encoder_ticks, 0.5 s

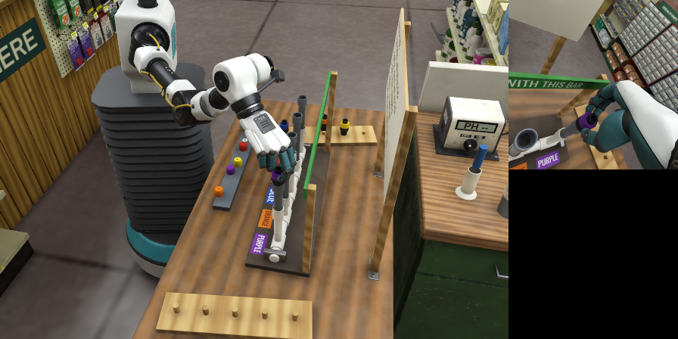R joints 76 58 58 14 -92 10, 433 -758 274, 6 -8 -99, 60 -79 10, 25, tips 15 26 124, 24 67 125, 7 66 126, -11 43 56, -22 42 51. Torso joints 267. Base. Camera 405 -1481 906, -2 76 -65, 100 0 -3
2911,2706,2710,2210,998,2162,25,15,26,124,24,67,125,7,66,126,-11,43,56,-22,42,51,267,0,0,2048

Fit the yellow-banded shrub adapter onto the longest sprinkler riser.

3110,2596,2604,2027,976,2099,46,15,16,124,24,77,125,6,77,125,-10,41,62,-22,40,56,267,0,0,2048
